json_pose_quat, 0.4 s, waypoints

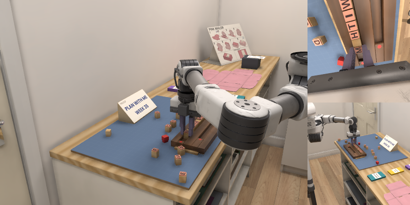R 595 58 49, 0 1 -100, -100 3 0, 19. Base. Camera 286 883 498, 44 -82 -36, -89 -46 -2
{"arm": {"position": [0.595, 0.058, 0.049], "rotation": [0.002, -0.695, 0.719, 0.002], "gripper": 0.019}, "base": [0.000, 0.000, 0.000]}

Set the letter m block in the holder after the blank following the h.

{"arm": {"position": [0.595, 0.059, 0.049], "rotation": [0.002, -0.695, 0.719, -0.001], "gripper": 0.031}}
